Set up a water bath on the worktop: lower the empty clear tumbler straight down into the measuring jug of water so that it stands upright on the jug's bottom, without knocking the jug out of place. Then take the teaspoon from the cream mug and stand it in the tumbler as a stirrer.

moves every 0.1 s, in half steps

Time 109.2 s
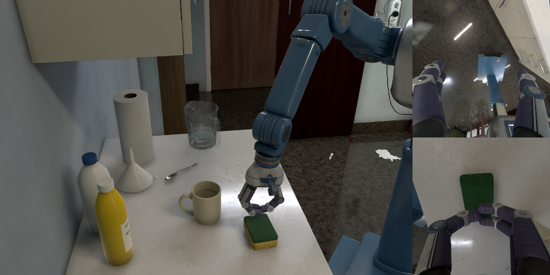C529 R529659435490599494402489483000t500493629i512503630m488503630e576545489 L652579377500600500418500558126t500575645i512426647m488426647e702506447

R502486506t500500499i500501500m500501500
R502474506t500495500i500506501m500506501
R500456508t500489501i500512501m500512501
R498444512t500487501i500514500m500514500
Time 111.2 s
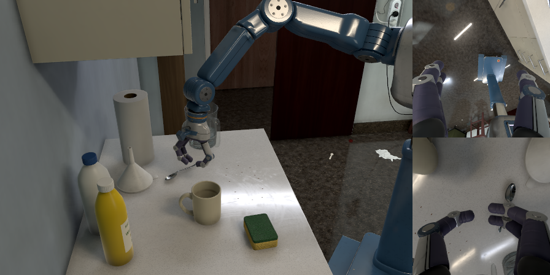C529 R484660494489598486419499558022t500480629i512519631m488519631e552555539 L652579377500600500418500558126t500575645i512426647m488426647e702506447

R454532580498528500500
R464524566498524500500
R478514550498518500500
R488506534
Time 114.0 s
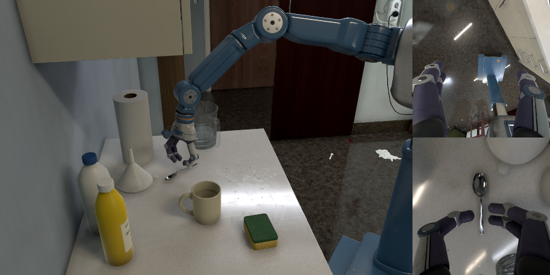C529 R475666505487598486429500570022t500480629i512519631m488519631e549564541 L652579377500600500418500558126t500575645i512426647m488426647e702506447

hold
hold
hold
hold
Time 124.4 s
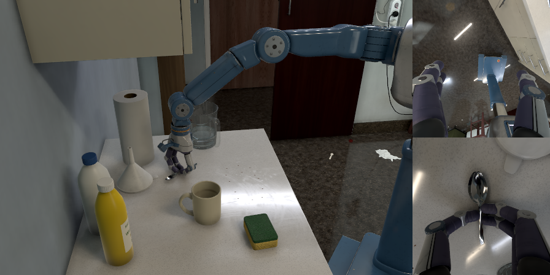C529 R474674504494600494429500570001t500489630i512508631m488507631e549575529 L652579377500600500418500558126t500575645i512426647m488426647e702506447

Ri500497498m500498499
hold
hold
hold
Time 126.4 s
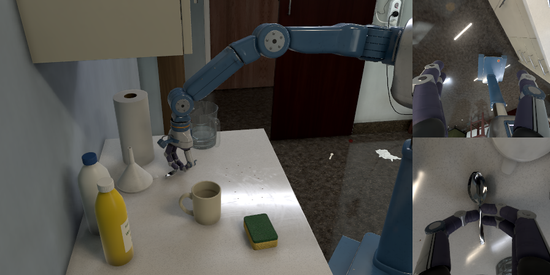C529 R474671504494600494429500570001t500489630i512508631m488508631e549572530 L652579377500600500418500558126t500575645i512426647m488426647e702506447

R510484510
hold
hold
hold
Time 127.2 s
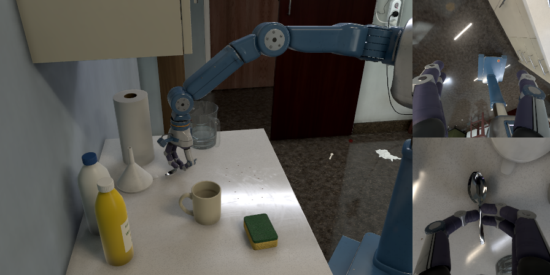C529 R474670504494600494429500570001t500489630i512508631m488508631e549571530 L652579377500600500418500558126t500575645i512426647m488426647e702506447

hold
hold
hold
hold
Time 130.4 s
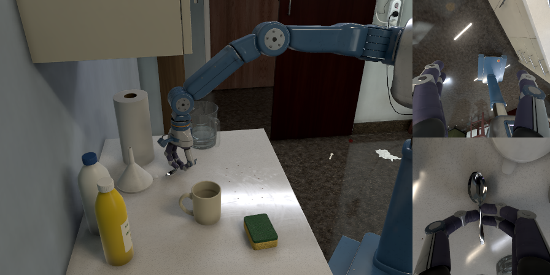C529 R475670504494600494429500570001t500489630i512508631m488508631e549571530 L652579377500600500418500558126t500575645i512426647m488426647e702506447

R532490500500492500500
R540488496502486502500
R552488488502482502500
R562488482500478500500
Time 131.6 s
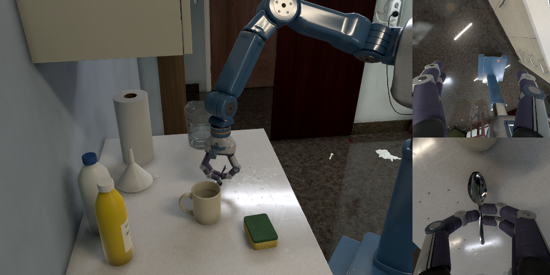C529 R507666482497600491403500526001t500489630i512508631m488508631e553551533 L652579377500600500418500558126t500575645i512426647m488426647e702506447

R556488456500476500500
R554488452500474500500
R550486450500474500500
R546488450500476500500
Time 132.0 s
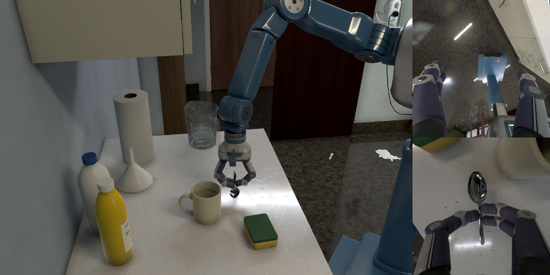C529 R517664470499600490400499508001t500489630i512508631m488508631e557546523 L652579377500600500418500558126t500575645i512426647m488426647e702506447

R544490446500478500500
R540492444500480500500
R532492438498482500500
R528494436498486500500
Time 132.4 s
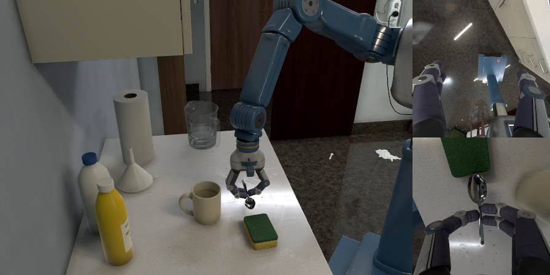C529 R525663456500600490400499493001t500489630i512508631m488508631e562544510 L652579377500600500418500558126t500575645i512426647m488426647e702506447

R522498434498488500500
R518500434498490500500
R514500436500492500500
R512500440500494500500
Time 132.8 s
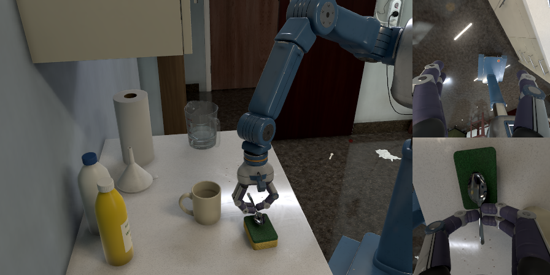C529 R528664441501600490401499486001t500489630i512508631m488508631e569547496 L652579377500600500418500558126t500575645i512426647m488426647e702506447

R510498448498496500500
R508498462498496500500
R506498478
R504498490
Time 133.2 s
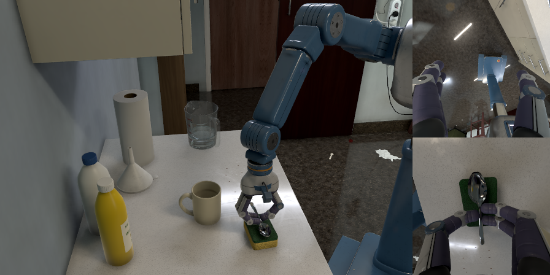C529 R529664433501599490401500483001t500489630i512508631m488508631e572551489 L652579377500600500418500558126t500575645i512426647m488426647e702506447

R502498498
hold
hold
hold
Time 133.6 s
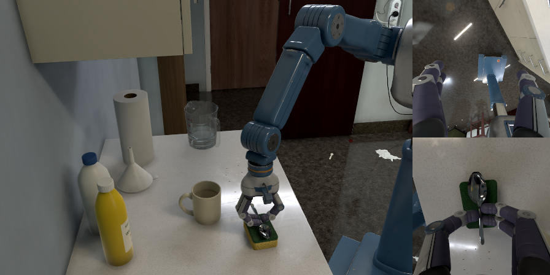C529 R529664432501599490401500483001t500489630i512508631m488508631e572552489 L652579377500600500418500558126t500575645i512426647m488426647e702506447

hold
hold
R500496506
hold
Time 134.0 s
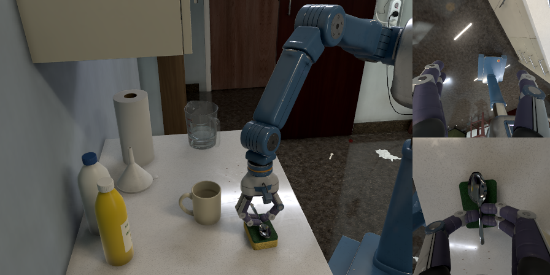C529 R529664432501599490401500484001t500489630i512508631m488508631e572552489 L652579377500600500418500558126t500575645i512426647m488426647e702506447

hold
hold
hold
hold
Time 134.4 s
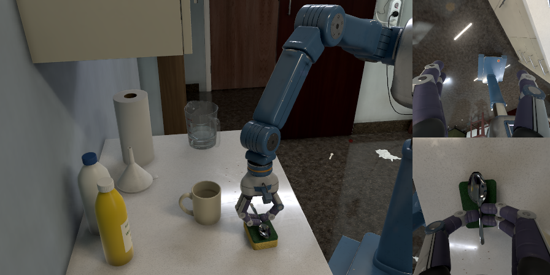C529 R529664432501599490401500484001t500489630i512508631m488508631e572552489 L652579377500600500418500558126t500575645i512426647m488426647e702506447

hold
hold
hold
hold
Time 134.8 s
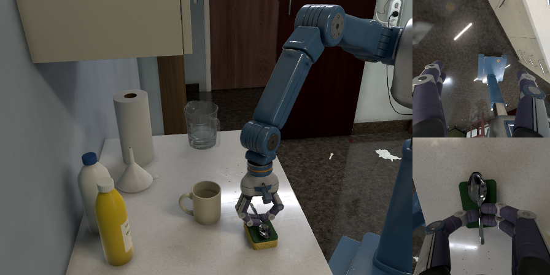C529 R529664432501599490401500484001t500489630i512508631m488508631e572552489 L652579377500600500418500558126t500575645i512426647m488426647e702506447

hold
hold
hold
hold
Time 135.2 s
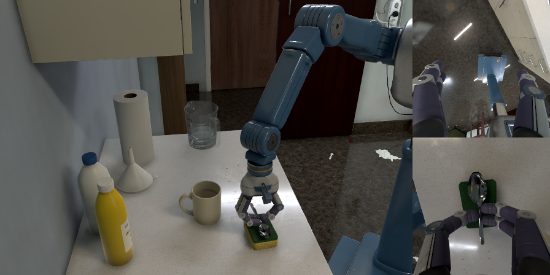C529 R529664432501599490401500484001t500489630i512508631m488508631e572552489 L652579377500600500418500558126t500575645i512426647m488426647e702506447

hold
hold
hold
hold
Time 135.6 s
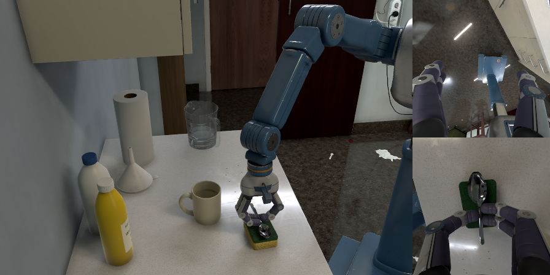C529 R529664432501599490401500484001t500489630i512508631m488508631e572552489 L652579377500600500418500558126t500575645i512426647m488426647e702506447

hold
hold
hold
hold
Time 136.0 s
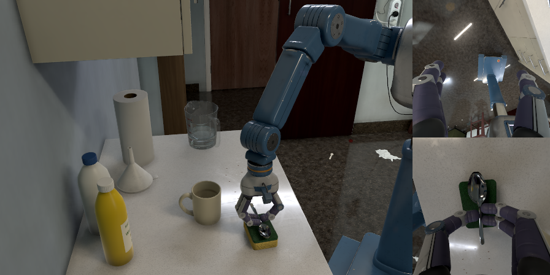C529 R529664432501599490401500484001t500489630i512508631m488508631e572552489 L652579377500600500418500558126t500575645i512426647m488426647e702506447

hold
hold
hold
hold
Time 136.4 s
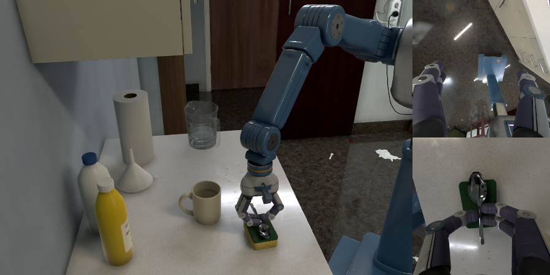C529 R529664432501599490401500484001t500489630i512508631m488508631e572552489 L652579377500600500418500558126t500575645i512426647m488426647e702506447

hold
hold
hold
hold
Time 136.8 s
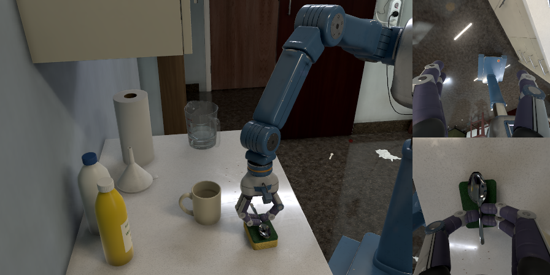C529 R529664432501599490401500484001t500489630i512508631m488508631e572552489 L652579377500600500418500558126t500575645i512426647m488426647e702506447

hold
hold
hold
hold
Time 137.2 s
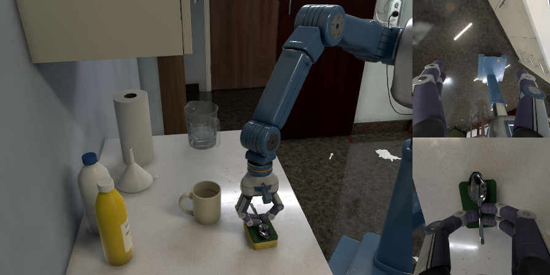C529 R529664432501599490401500484001t500489630i512508631m488508631e572552489 L652579377500600500418500558126t500575645i512426647m488426647e702506447

hold
hold
hold
Rt500502499i500497498m500497498
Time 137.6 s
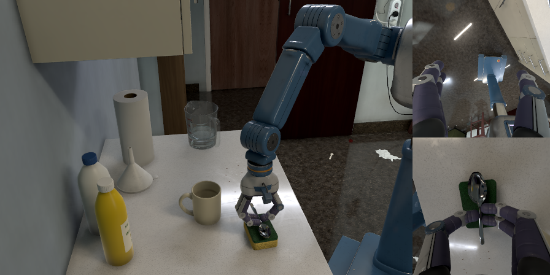C529 R529664432501599490401500484001t500489630i512508631m488508631e572552489 L652579377500600500418500558126t500575645i512426647m488426647e702506447

R502500504
R502504504
R502508506
R502510506
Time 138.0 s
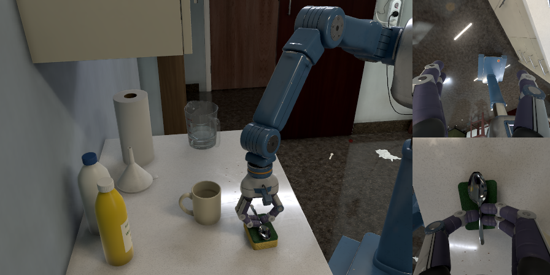C529 R529665432501599490401500483002t500489630i512507630m488507630e572553488 L652579377500600500418500558126t500575645i512426647m488426647e702506447

R502508506500500500500
R502504506
hold
hold
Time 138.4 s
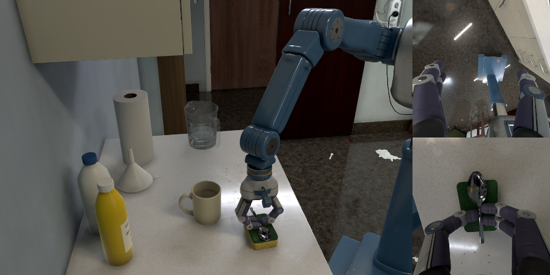C529 R529667432502599490401500483002t500489630i512507630m488507630e572554488 L652579377500600500418500558126t500575645i512426647m488426647e702506447

hold
hold
hold
Rt500501500i500499500m500499500
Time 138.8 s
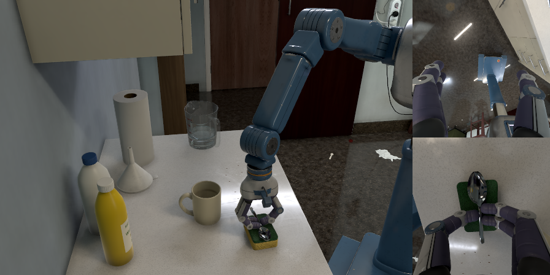C529 R529667432502599490401500483002t500489630i512507630m488507631e572554488 L652579377500600500418500558126t500575645i512426647m488426647e702506447

Rt500499500i500501500m500501500
Rt500497500i500503500m500503500
Rt500495500i500505500m500505500
Rt500489500i500512500m500512500
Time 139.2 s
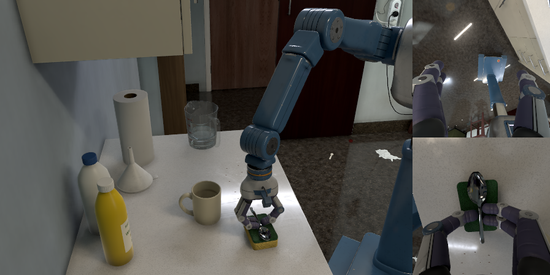C529 R529667432502599490401500483007t500486630i512510630m488510631e572554488 L652579377500600500418500558126t500575645i512426647m488426647e702506447

Rt500492500i500510500m500510500
Rt500496499
hold
hold
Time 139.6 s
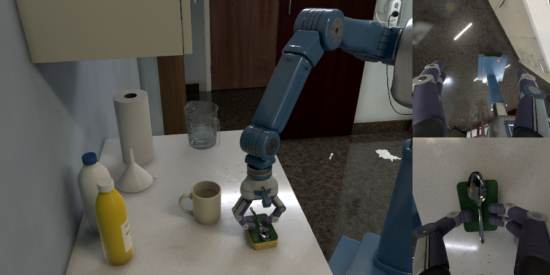C529 R529667432502599490401500483024t500479629i512519631m488520631e572554488 L652579377500600500418500558126t500575645i512426647m488426647e702506447

hold
hold
hold
hold
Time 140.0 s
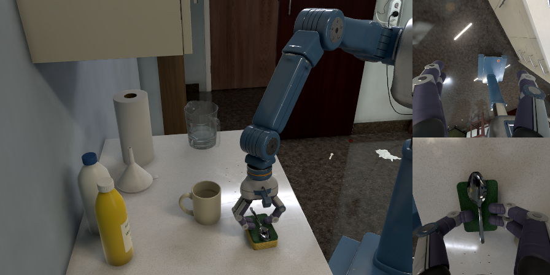C529 R529667432502599490401500483024t500479629i512520631m488520631e572554488 L652579377500600500418500558126t500575645i512426647m488426647e702506447

hold
R502492506
R502484506
R500472508
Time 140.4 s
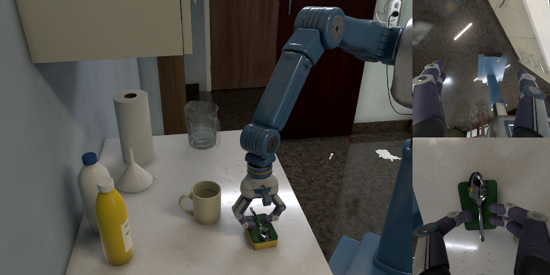C529 R529665432502599490401500483024t500479629i512520631m488520631e572553488 L652579377500600500418500558126t500575645i512426647m488426647e702506447

R500464512
R500454518
R498450522
R498454522
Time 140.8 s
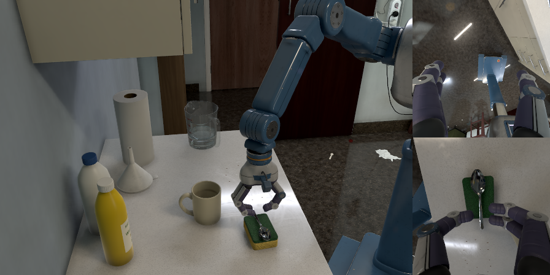C529 R529656435501599489401500483024t500479629i512520631m488520631e572546492 L652579377500600500418500558126t500575645i512426647m488426647e702506447

R498466518
R500480512
hold
hold
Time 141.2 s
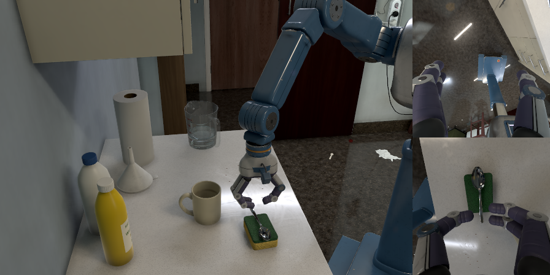C529 R528653436502599489401500483024t500479629i512520631m488520631e572543494 L652579377500600500418500558126t500575645i512426647m488426647e702506447

hold
hold
hold
hold
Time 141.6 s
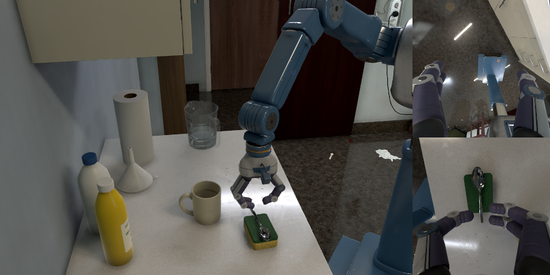C529 R528653436502599489401500483024t500479629i512520631m488520631e572543494 L652579377500600500418500558126t500575645i512426647m488426647e702506447

hold
hold
hold
hold
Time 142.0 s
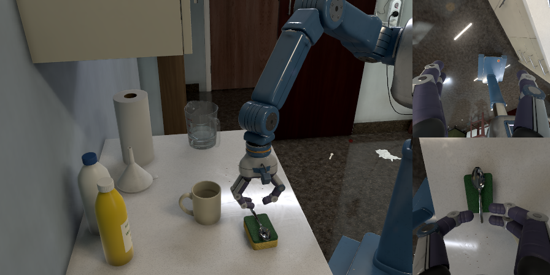C529 R528653436502599490401500483024t500479629i512520631m488520631e572543494 L652579377500600500418500558126t500575645i512426647m488426647e702506447

hold
hold
hold
hold
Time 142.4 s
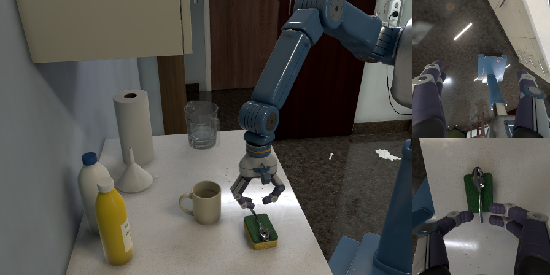C529 R528653436502599490401500483024t500479629i512520631m488520631e572543494 L652579377500600500418500558126t500575645i512426647m488426647e702506447

hold
hold
hold
hold
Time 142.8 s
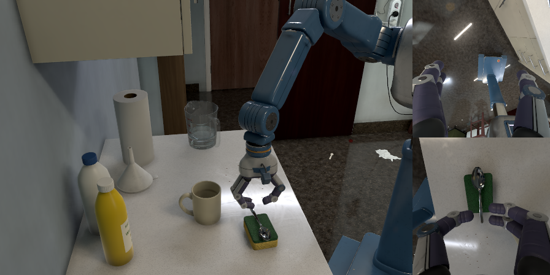C529 R528653436502599490401500483024t500479629i512520631m488520631e572543494 L652579377500600500418500558126t500575645i512426647m488426647e702506447

hold
hold
hold
hold
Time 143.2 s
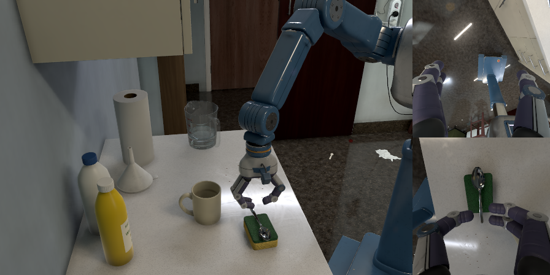C529 R528653436502599490401500483024t500479629i512520631m488520631e572543494 L652579377500600500418500558126t500575645i512426647m488426647e702506447

hold
hold
hold
hold
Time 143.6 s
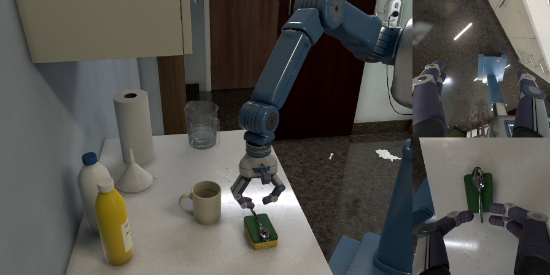C529 R528653436502599490401500483024t500479629i512520631m488520631e572543494 L652579377500600500418500558126t500575645i512426647m488426647e702506447

hold
hold
hold
hold
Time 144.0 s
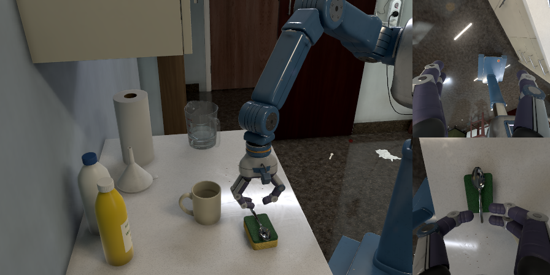C529 R528653436502599490401500483024t500479629i512520631m488520631e572543494 L652579377500600500418500558126t500575645i512426647m488426647e702506447

hold
hold
hold
hold
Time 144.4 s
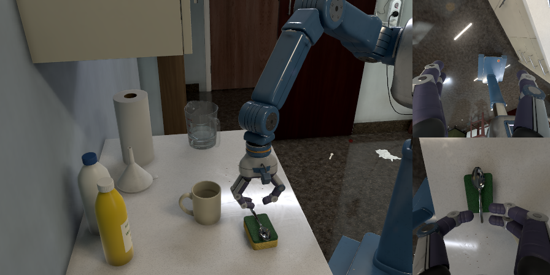C529 R528653436502599490401500483024t500479629i512520631m488520631e572543494 L652579377500600500418500558126t500575645i512426647m488426647e702506447

hold
hold
hold
hold
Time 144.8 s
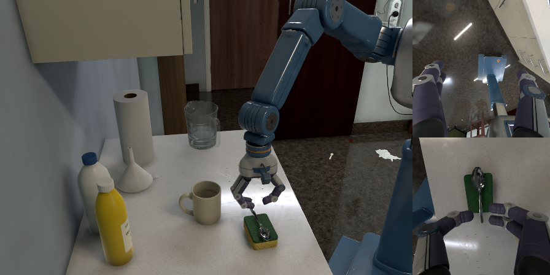C529 R528653436502599490401500483024t500479629i512520631m488520631e572543494 L652579377500600500418500558126t500575645i512426647m488426647e702506447

hold
hold
hold
hold
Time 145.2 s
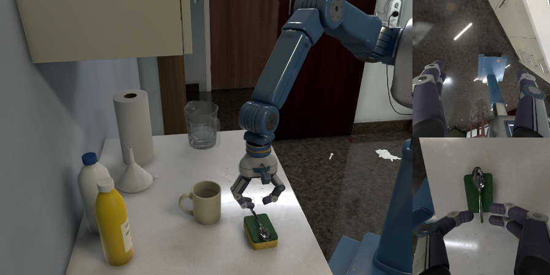C529 R528653436502599490401500483024t500479629i512520631m488520631e572543494 L652579377500600500418500558126t500575645i512426647m488426647e702506447

hold
hold
hold
hold
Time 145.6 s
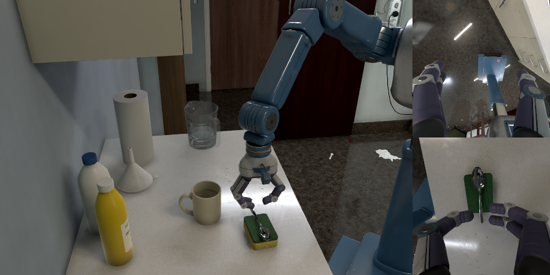C529 R528653436502599490401500483024t500479629i512520631m488520631e572543494 L652579377500600500418500558126t500575645i512426647m488426647e702506447

hold
hold
hold
hold
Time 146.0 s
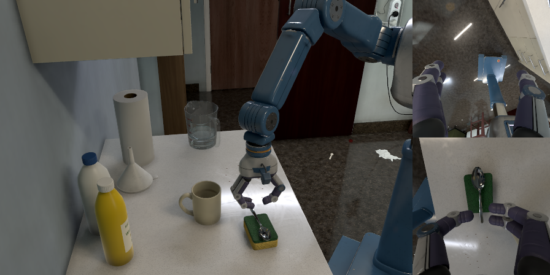C529 R528653436502599490401500483024t500479629i512520631m488520631e572543494 L652579377500600500418500558126t500575645i512426647m488426647e702506447

hold
hold
hold
hold
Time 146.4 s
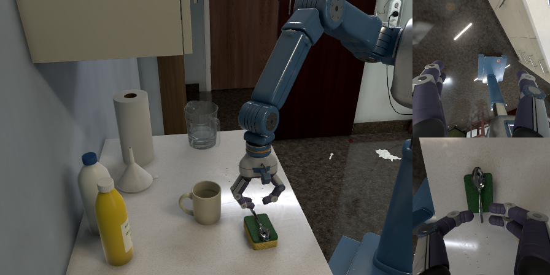C529 R528653436502599490401500483024t500479629i512520631m488520631e572543494 L652579377500600500418500558126t500575645i512426647m488426647e702506447

hold
hold
hold
hold
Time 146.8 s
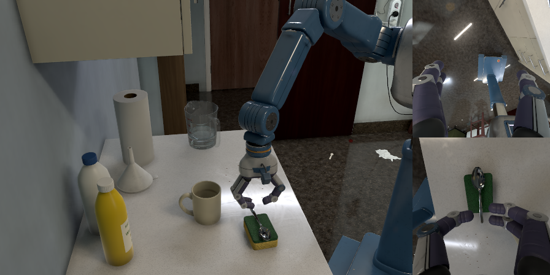C529 R528653436502599490401500483024t500479629i512520631m488520631e572543494 L652579377500600500418500558126t500575645i512426647m488426647e702506447

hold
hold
hold
hold
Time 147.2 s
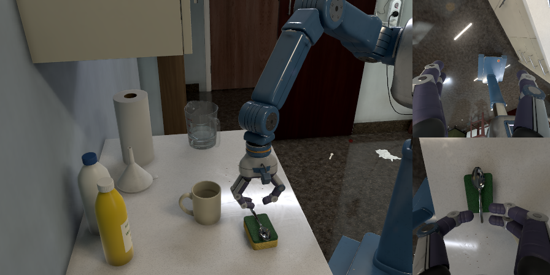C529 R528653436502599490401500483024t500479629i512520631m488520631e572543494 L652579377500600500418500558126t500575645i512426647m488426647e702506447

hold
hold
hold
hold
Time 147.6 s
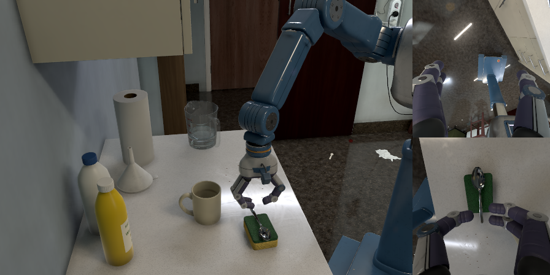C529 R528653436502599490401500483024t500479629i512520631m488520631e572543494 L652579377500600500418500558126t500575645i512426647m488426647e702506447

hold
hold
hold
hold
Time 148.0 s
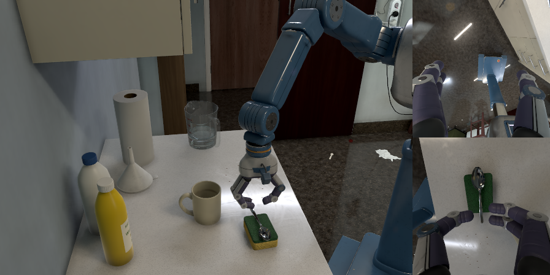C529 R528653436502599490401500483024t500479629i512520631m488520631e572543494 L652579377500600500418500558126t500575645i512426647m488426647e702506447

hold
hold
Rt500497504i500503503m500503503
Rt500488511i500515512m500515512
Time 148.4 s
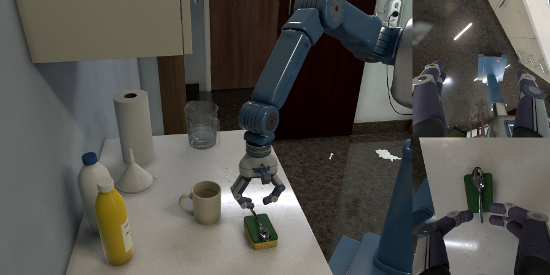C529 R528653436502599490401500483025t500478630i512520631m488520631e572543494 L652579377500600500418500558126t500575645i512426647m488426647e702506447

Rt500468517i500535517m500535517
Rt500455513i500545513m500545513
Rt500462506i500539504m500539504
hold
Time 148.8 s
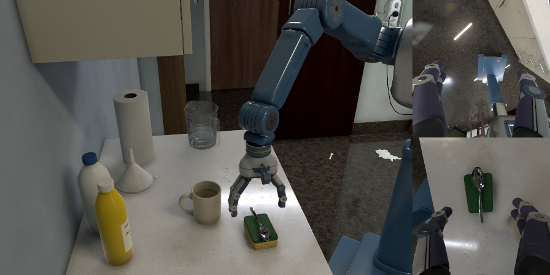C529 R528653436502599490401500483118t500433647i512568648m488568648e572543494 L652579377500600500418500558126t500575645i512426647m488426647e702506447

Rt500489498i500510498
hold
hold
hold
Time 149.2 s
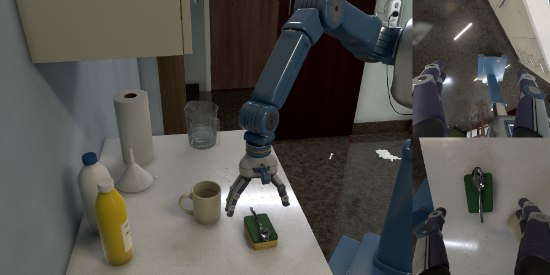C529 R528653436502599490401500483126t500426646i512574646m488573647e572543494 L652579377500600500418500558126t500575645i512426647m488426647e702506447

R502496508498500500500t500503500i500495500m500496500
R502496510494498500500t500512500i500488500m500489500
R502496512490498498500t500512500i500488500m500489500
R504496516486498494500t500510500i500489500m500490500
